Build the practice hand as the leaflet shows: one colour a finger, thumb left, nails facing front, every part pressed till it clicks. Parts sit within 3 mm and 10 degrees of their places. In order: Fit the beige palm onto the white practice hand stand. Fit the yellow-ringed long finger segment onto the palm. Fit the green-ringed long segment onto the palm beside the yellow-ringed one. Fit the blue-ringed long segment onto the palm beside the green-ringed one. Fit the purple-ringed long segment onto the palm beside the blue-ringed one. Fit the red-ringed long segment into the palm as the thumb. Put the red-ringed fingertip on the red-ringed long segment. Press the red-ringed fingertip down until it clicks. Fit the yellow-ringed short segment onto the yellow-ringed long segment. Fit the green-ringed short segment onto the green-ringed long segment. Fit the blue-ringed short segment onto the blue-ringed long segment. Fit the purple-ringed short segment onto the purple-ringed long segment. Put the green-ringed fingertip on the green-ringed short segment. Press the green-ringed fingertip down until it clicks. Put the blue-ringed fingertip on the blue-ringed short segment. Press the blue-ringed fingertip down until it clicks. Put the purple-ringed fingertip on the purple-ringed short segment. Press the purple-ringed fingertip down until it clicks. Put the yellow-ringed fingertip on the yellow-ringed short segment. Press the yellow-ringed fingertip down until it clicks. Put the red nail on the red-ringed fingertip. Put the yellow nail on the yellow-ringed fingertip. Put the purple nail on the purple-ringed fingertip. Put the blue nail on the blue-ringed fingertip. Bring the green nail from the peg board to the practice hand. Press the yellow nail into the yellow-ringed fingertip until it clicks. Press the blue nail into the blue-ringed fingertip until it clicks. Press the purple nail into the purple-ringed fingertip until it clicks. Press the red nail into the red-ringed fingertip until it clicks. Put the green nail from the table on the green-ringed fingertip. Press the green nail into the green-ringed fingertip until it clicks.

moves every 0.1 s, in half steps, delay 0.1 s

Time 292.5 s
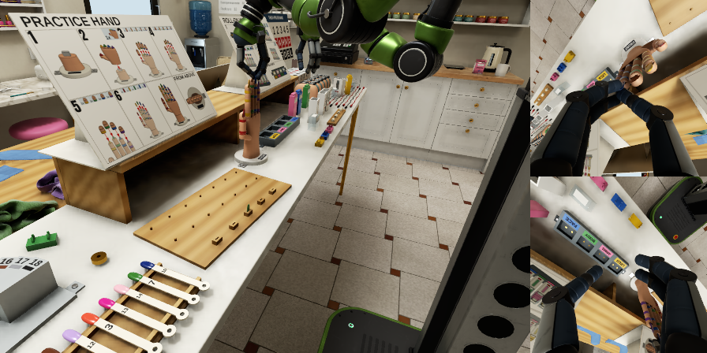C527 R535543536500600500542500409045t500469646i512531647m488531647e601526469 L492543492517598514409520465000t500505644i512496646m488497645e538501415

hold
hold
Lt500496499i500505498m500503499
Lt500499499i500502499m500501499
Lt500501500i500499500m500499500
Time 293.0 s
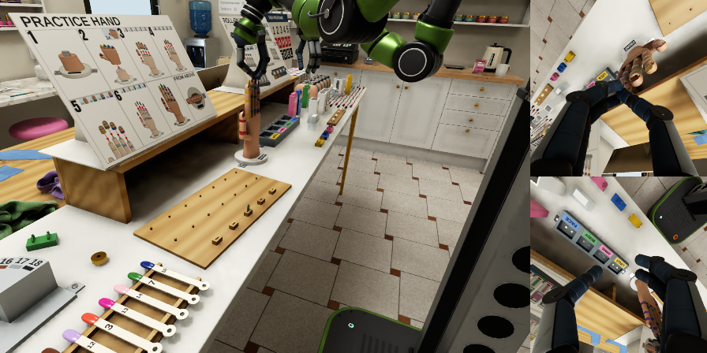C527 R535543536500600500542500409045t500469646i512531647m488531647e601526469 L492543492517598514409520465000t500506645i512496646m488497645e538501415

Lt500502500i500498500m500498500
Lt500503500i500497500m500496500
Lt500504500i500496500m500496500
hold
Li500497500m500497501
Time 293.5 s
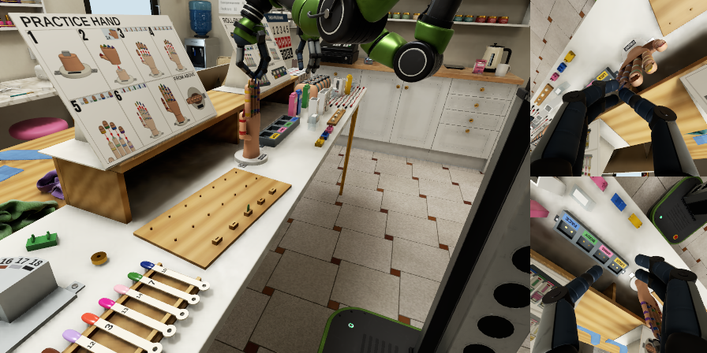C527 R535543536500600500542500409045t500469646i512531647m488531647e601526469 L492543492517598514409520465001t500510645i512491646m488492645e538501415

Lt500502501m500497501
hold
L502496496i500499500
L501484490t500501500m500498500
L502474477
L500478445
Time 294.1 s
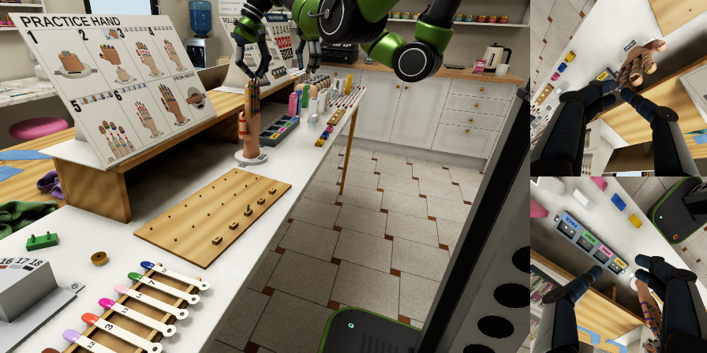C527 R535543536500600500542500409045t500469646i512531647m488531647e601526469 L492541491516598514409520465006t500512645i512489646m488489646e538502415

L500494409
L500508380
L499516369t500503500i500497500m500498500
L499528369497500499500
L500544373
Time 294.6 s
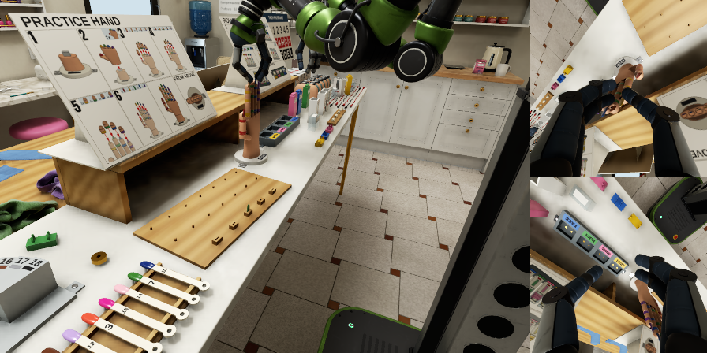C527 R535542535500600500542500409045t500469646i512531647m488531647e601526469 L492542468516598514409520465010t500514645i512487646m488487646e543515398

L501562382
L501574389499500498500
L499582393499500498500
L500584395
L500586395497500499500
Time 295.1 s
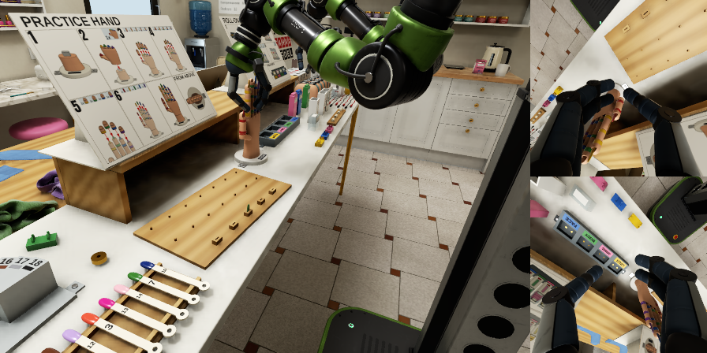C527 R535543536500600500542500409045t500469646i512531647m488531647e601526469 L491556446517598513409521465012t500515645i512486646m488487646e549523382

L501584396497500499500
L501586396
L501586396499498498500
L501586396
L500584399497498499500
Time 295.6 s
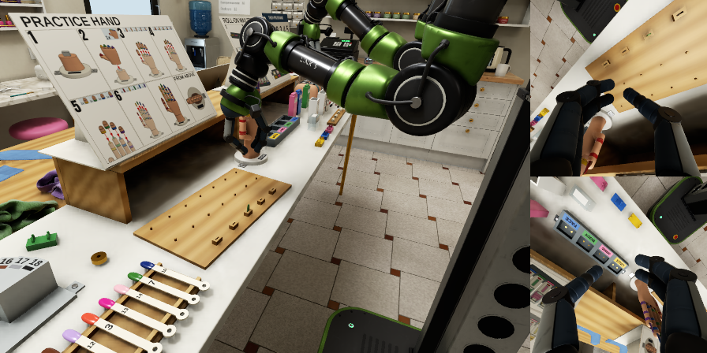C527 R535542535500600500542500409045t500469646i512531647m488531647e601526469 L491578421519597512409522464012t500515645i512486646m488486646e561527363

L500580409
L501574425
L501562451
L502550474
L502530492
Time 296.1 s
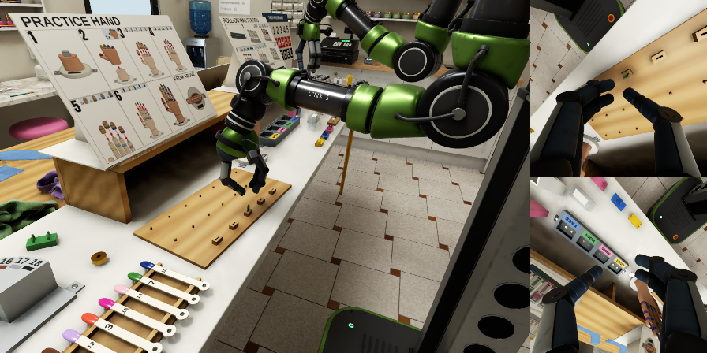C527 R535542535500600500542500409045t500469646i512531647m488531647e600526469 L491592406519598511410522463012t500515645i512486646m488486646e567528358

hold
hold
L502498499
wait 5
L501500502
hold
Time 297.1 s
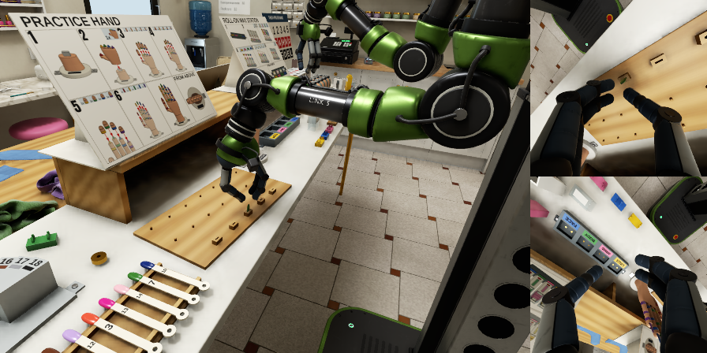C527 R535543535500600500542500409045t500469646i512531647m488531647e600526469 L491595406519598511409521463012t500515645i512486646m488486646e568528358

hold
hold
L502510499
L499522498
L499530498
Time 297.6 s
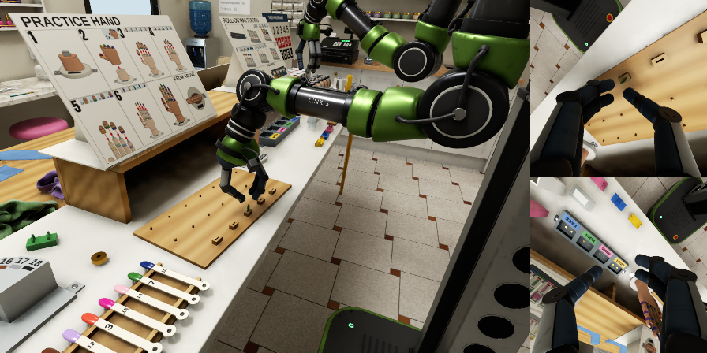C527 R535542535500600500542500409045t500469646i512531647m488531647e600526469 L491597406519598511409521463012t500515645i512486646m488486646e567528358

L500526500
L502518499
L502508499500502500500
hold
Lt500496500i500504500m500503500
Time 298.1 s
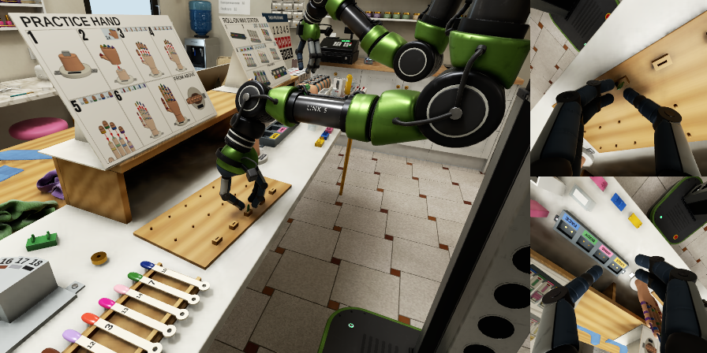C527 R535542535500600500542500409045t500469646i512531647m488531647e600526469 L491601406519598511409522464012t500515645i512486646m488486646e566528358

L502498499t500495500m500504500
Li500505500
Lt500495500i500505500m500504500
Lt500495500i500505500m500504500
Lt500495500i500505500m500504500
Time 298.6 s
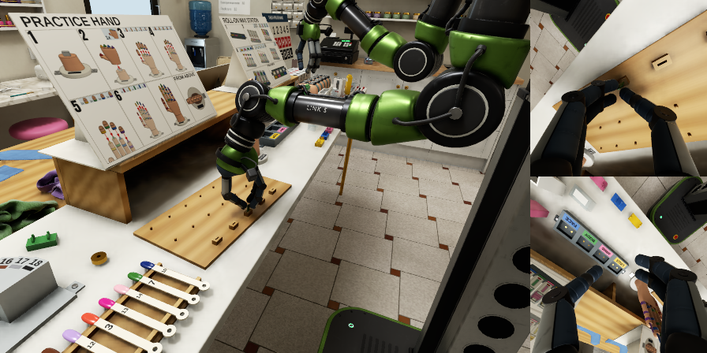C527 R535543535500600500542500409045t500469646i512531647m488531647e600526469 L491601406519598511409522464000t500508645i512493647m488492646e566528358

Lt500499500i500501500m500502500
Lt500497498i500503498m500502499
Lt500494497i500505497m500503498
L502496499t500493496i500506497m500505498
L502490499t500494497
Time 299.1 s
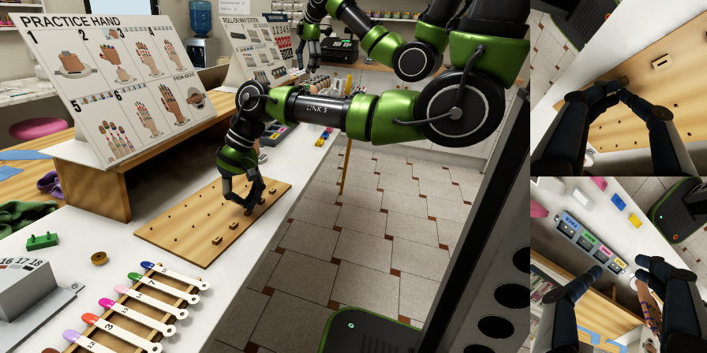C527 R535542535500600500542500409045t500469646i512531647m488531647e600526469 L491600406519598511409522464000t500505644i512494646m488495645e566528358

L502484499i500506498
L502480499
L502482499
L502484499
hold
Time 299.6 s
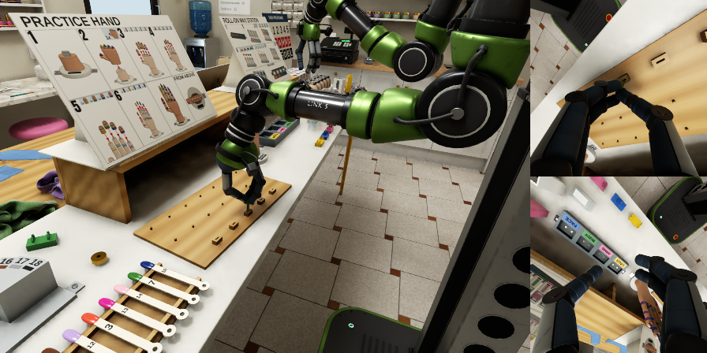C527 R535542535500600500542500409045t500469646i512531647m488531647e600526469 L491597406519598511409522464000t500504644i512495646m488496645e567528358

hold
Lt500495498
hold
Li500506497
hold
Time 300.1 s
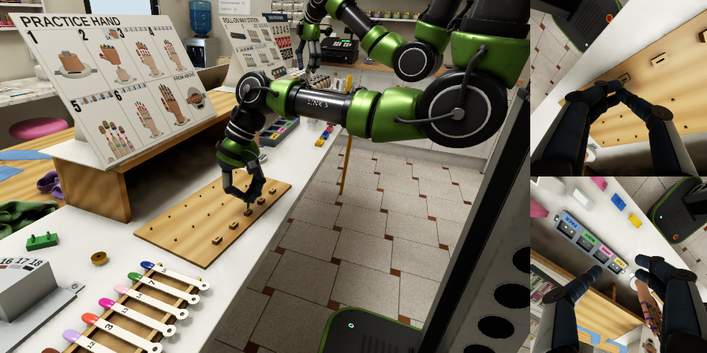C527 R535542535500600500542500409045t500469646i512531647m488531647e600526469 L491597406519598511409522464000t500505644i512495646m488496645e567528358

hold
L500480500
L501460504
L501434523502500499500
L501418545503498498500
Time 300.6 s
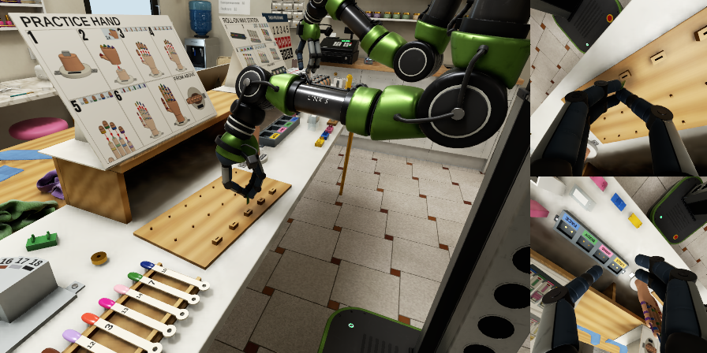C527 R535542535500600500542500409045t500469646i512531647m488531647e600526469 L491592407519598511409522464000t500505644i512495646m488496645e567528358

L500408569506498498500
L500406584
L501408593505500497500
L501408595505500497500
L501408595508500497500
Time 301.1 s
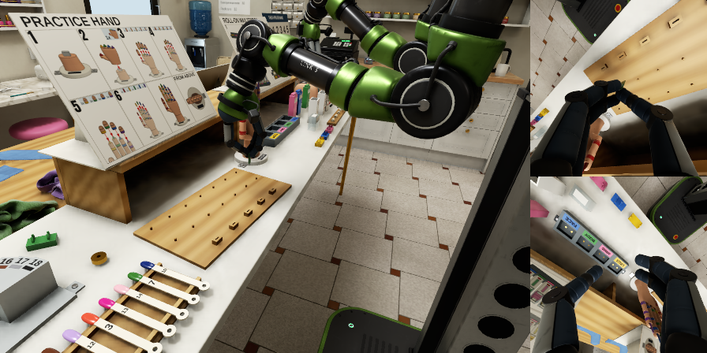C527 R535543535500600500542500409045t500469646i512531647m488531647e600526469 L490571426520597515410524464000t500505644i512495646m488496645e558527366

L500406594
L500408594506500498500
L500408594506500498500
L500408594507498496500
L501408595507498496500
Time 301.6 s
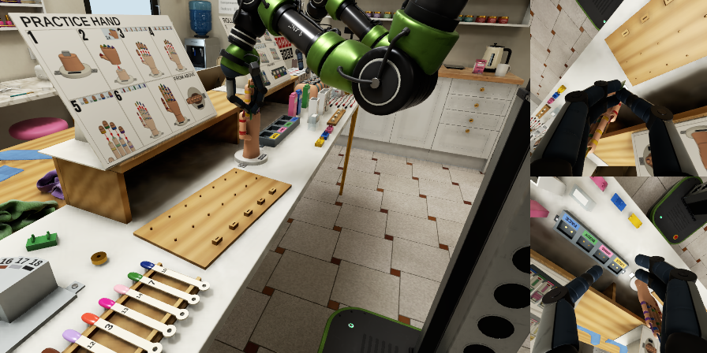C527 R535543535500600500542500409045t500469646i512531647m488531647e601526469 L490553445521596518410526465000t500505644i512495646m488496645e550524378

L500414598506500498500
L501424603506500498500
L500444613506500498500
L502464619
L500484615504500499500
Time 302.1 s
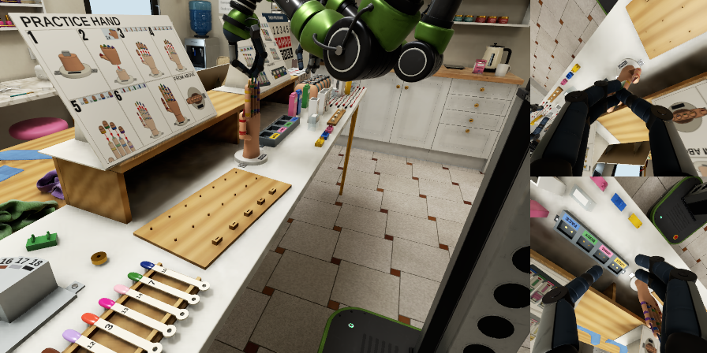C527 R535543536500600500542500409045t500469646i512531647m488531647e601526469 L490536469523595522411529466000t500505644i512495646m488496645e540515396

L501494603
L502506571
L501512538
L501512512
L500508500
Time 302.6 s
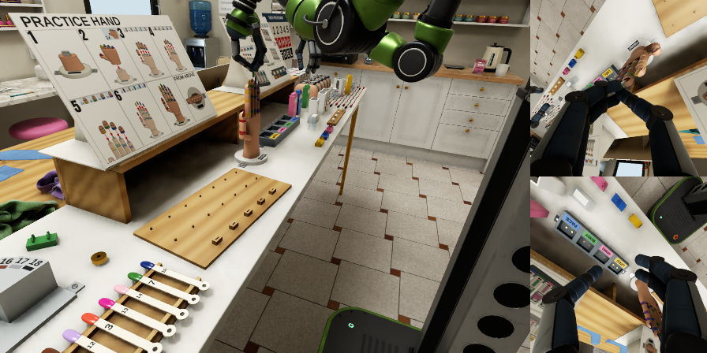C527 R535543536500600500542500409045t500469646i512531647m488531647e601526469 L490537487523595523411530466000t500505644i512495646m488496645e536505409

L501506497
hold
hold
hold
L502500496
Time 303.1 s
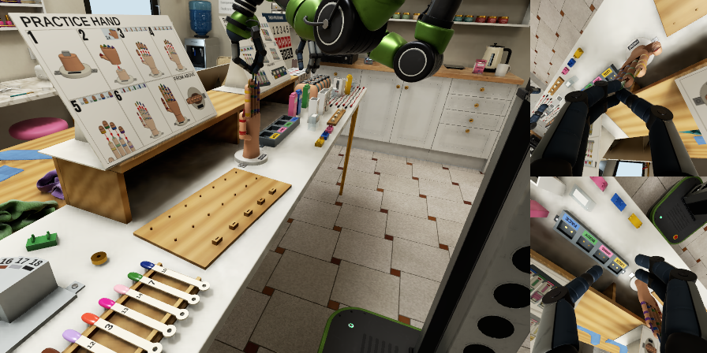C527 R535543536500600500542500409045t500469646i512531647m488531647e601526469 L490538487523594524411530466000t500505644i512495646m488496645e537505409

hold
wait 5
L501498494
hold
hold
hold
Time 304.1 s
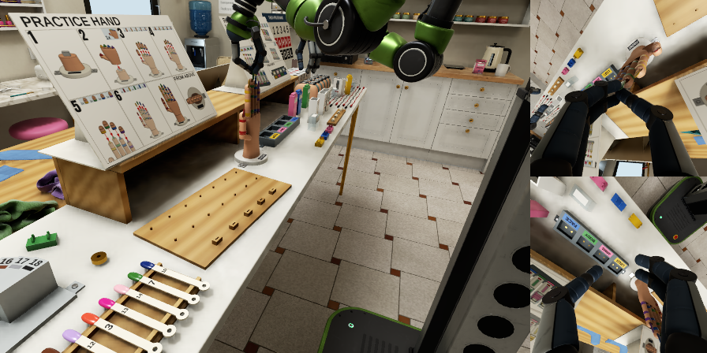C527 R535543536500600500542500409045t500469646i512531647m488531647e601526469 L490538487523594524411530466000t500505644i512495646m488496645e537506409

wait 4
L501500497506498498500
L499504498509496496500
L498506497
L496506498
L498504497
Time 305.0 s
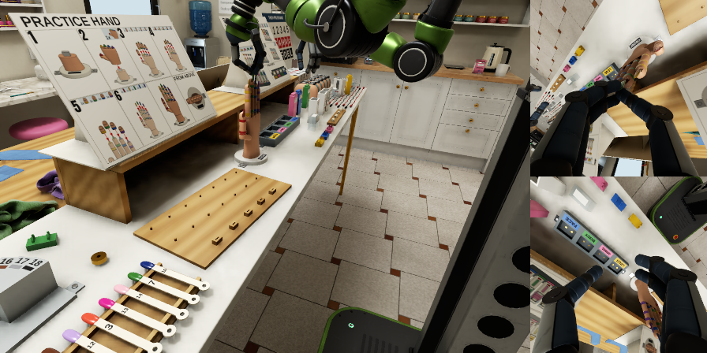C527 R535543536500600500542500409045t500469646i512531647m488531647e601526469 L490539487524593528412533466000t500505644i512495646m488496645e537507407

L498502497
L499500496
L501502494t500495498i500507497
L502502496497500502500
L503502498493500504500
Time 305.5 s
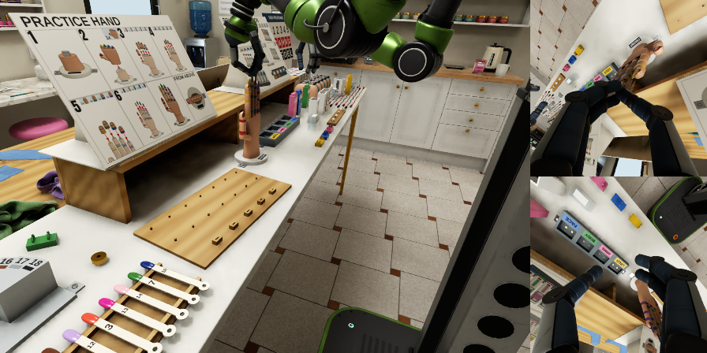C527 R535543536500600500542500409045t500469646i512531647m488531647e601526469 L489540486524593528412533466000t500505644i512495646m488496645e537507407

L504502502490500507500
L504502502490500507500
L504500502492500506500
hold
L502498496
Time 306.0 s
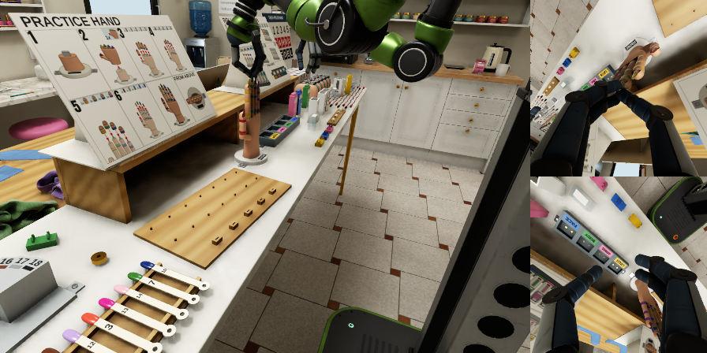C527 R535543536500600500542500409045t500469646i512531647m488531647e601526469 L489541487520596522411527464000t500505644i512495646m488496645e537505410

hold
hold
hold
hold
R486496493500496500500
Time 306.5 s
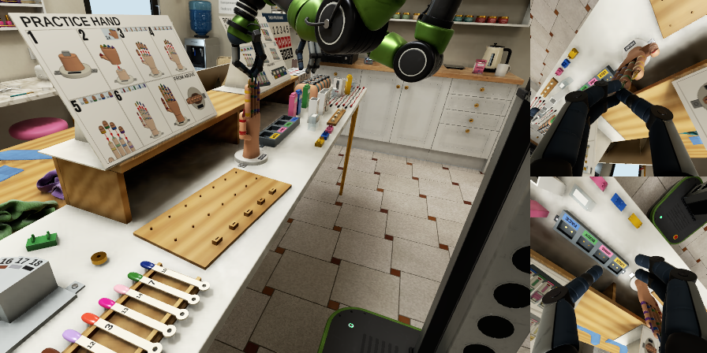C527 R535543536500600500542500409045t500469646i512531647m488531647e601526469 L489541487520596521411526464000t500505644i512495646m488496645e537505410

R466492489500492500500 Lt500496499i500505498m500502499
R436484480500484500500 Lt500499500i500502500m500501500
R414480475500478500500 Lt500501500i500499500m500499500
R402478472500474500500 Lt500502500i500498500m500498500
R403480473500474500500 L501496497t500499499i500501499m500500499
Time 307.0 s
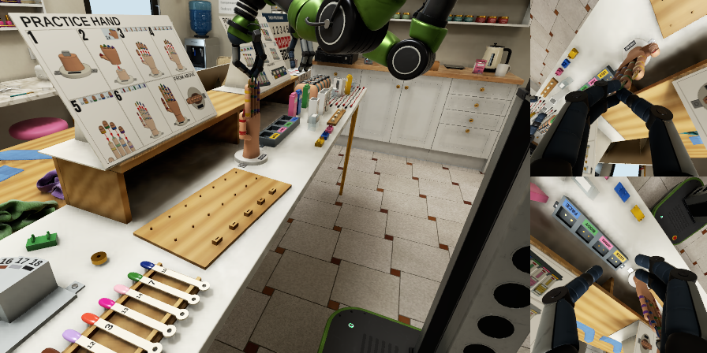C527 R526541533500600500549500413045t500469646i512531647m488531647e595525472 L490541487520596521411526464000t500506645i512494646m488495646e537505410

R423482479500478500500 L502486496500502500500t500501500i500500499m500499500
R448486484500484500500 L502474496499508503500t500506500i500494500m500494500
R473490489 L503474493499526513500t500518500i500483500m500484501
L503480491496548522500t500525500i500476500m500477501
L503492486493570529500t500519500i500482500m500481501
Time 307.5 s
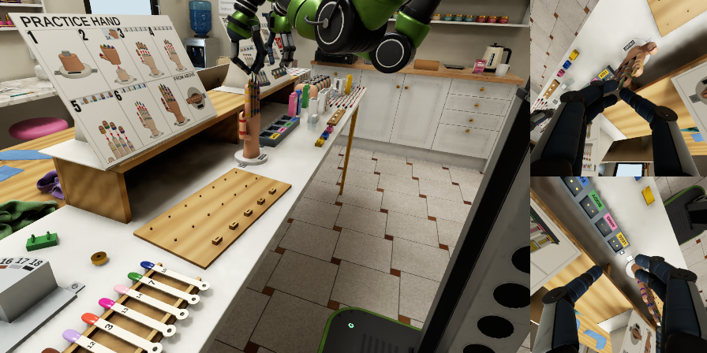C527 R510538529501600500562499422045t500469646i512531647m488531647e585522475 L489537487518597519407523472016t500518645i512484646m488485646e539506409

L502498484488582529500t500510501
L499502484486582529500
L500502486485574524500
L499502488488556518500
L500500493493538512500
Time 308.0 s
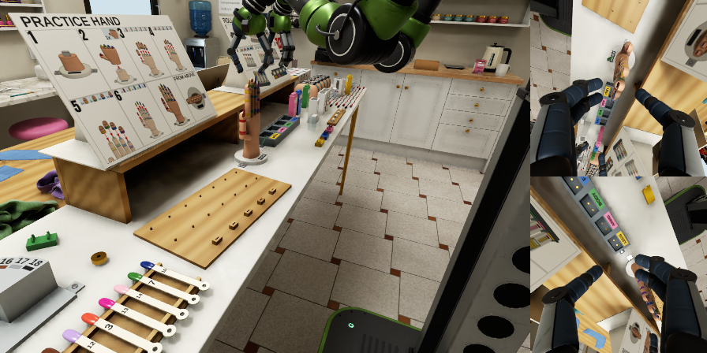C527 R509537529501600500562499422045t500469646i512531647m488531647e585522475 L489537484504600503404503527045t500532646i512470646m488470646e543511405

L501498494497520507500
L502498496499510503500
hold
hold
hold
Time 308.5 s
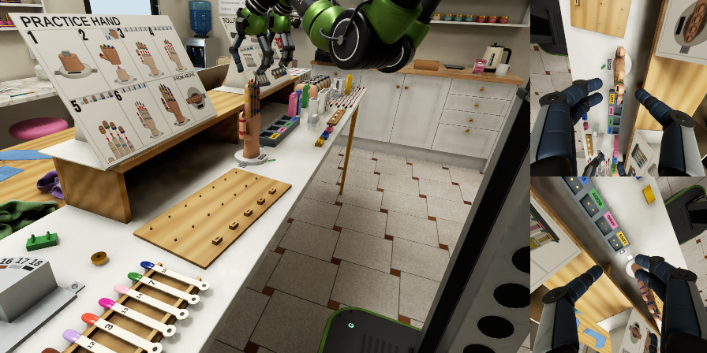C527 R509537529500600500562499422045t500469646i512531647m488531647e585522475 L489537483500600500408500540045t500532646i512470646m488470646e544511404

hold
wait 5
L496510486
L493526476
L491554468500498500500
L491576468
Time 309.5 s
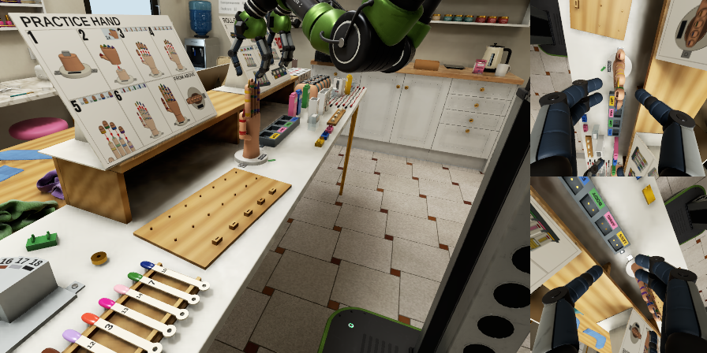C527 R509537529500600500562499422045t500469646i512531647m488531647e585522475 L488542481500600500408500540045t500532646i512470646m488470646e544513401

L493598476
L497604488
L499590496
L502570499
L502548496
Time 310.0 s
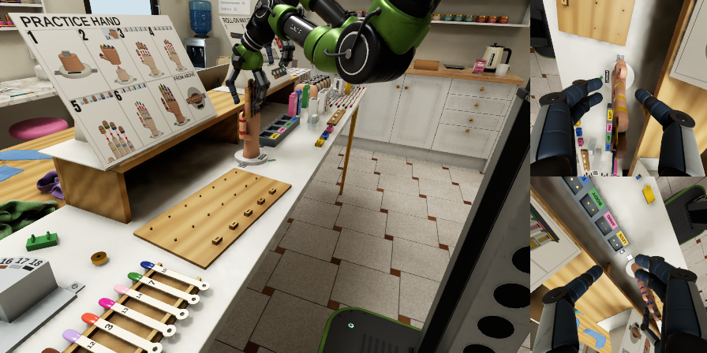C527 R509537529500600500562499422045t500469646i512531647m488531647e585522475 L487561478500600500408500539045t500532646i512470646m488470646e546516397

L502534496
L501522497
L501514497
L501510497
L502508496
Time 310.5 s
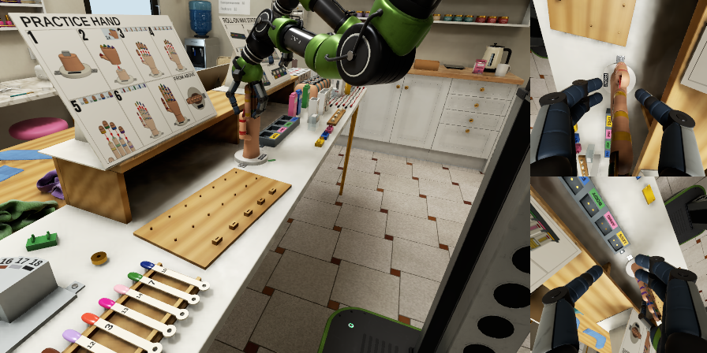C527 R510537529500600500562499422045t500469646i512531647m488531647e585522475 L487567478500600500408500539045t500532646i512470646m488470646e546517396

L502510496
L504512495
L503516493
L503518493
L503516493497500499500
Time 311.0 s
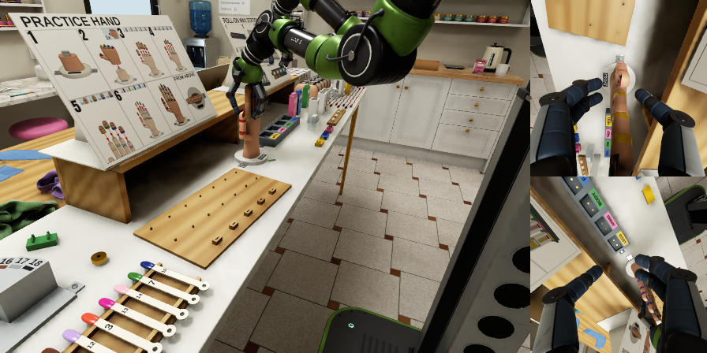C527 R510537529500600500562500422045t500469646i512531647m488531647e585522475 L487568478500600501408499539045t500532646i512470646m488470646e546517396

hold
hold
L502508496
L502502496
L502494496
R498498494 L501488494
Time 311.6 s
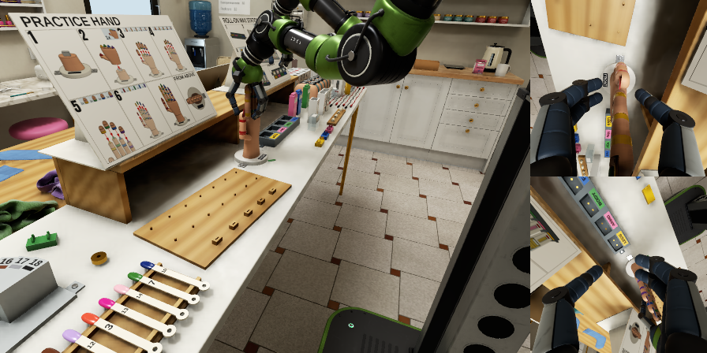C527 R510537529500600500562499422045t500469646i512531647m488531647e585522475 L487568478500600501408500539045t500532646i512470646m488470646e546517396

R495498482501496502500 L496482483
R487498463501490502500 L488480467
R476498434501482502500 L477482441
R465498411500474500500 L470488422
R455498393500470500500 L469492424
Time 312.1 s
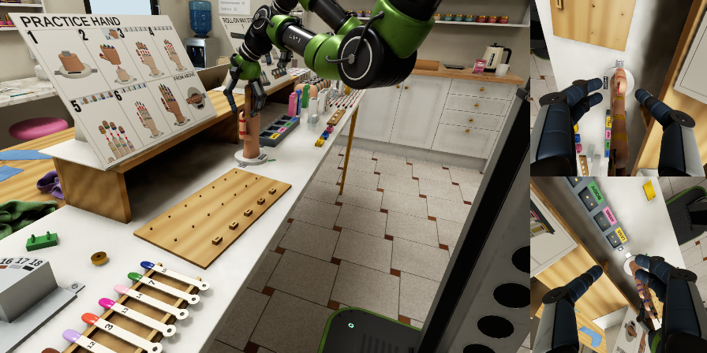C527 R506537522500600500567500426045t500469646i512531647m488531647e585523472 L484565472500600500408500539045t500532646i512470646m488470646e547519391

R451498386500468500500 L476494442
R453500390498468501500 L488496467
R458500401498470501500
R469500424498478501500
R479498447498484501500
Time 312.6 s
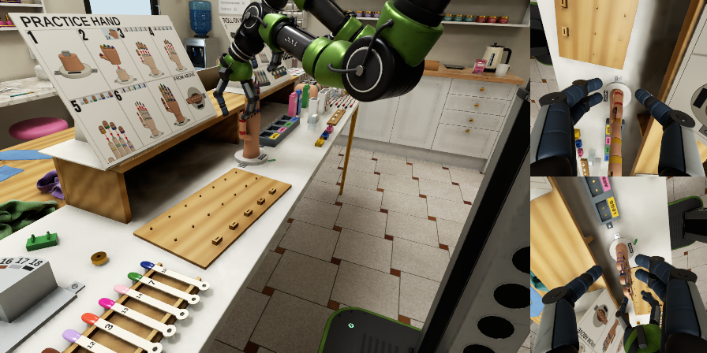C527 R497538501500600500582500442045t500469646i512531647m488531647e584523467 L480564462500600500408500539045t500532646i512470646m488470646e547521386

R490498471
L502498499
hold
hold
hold
hold
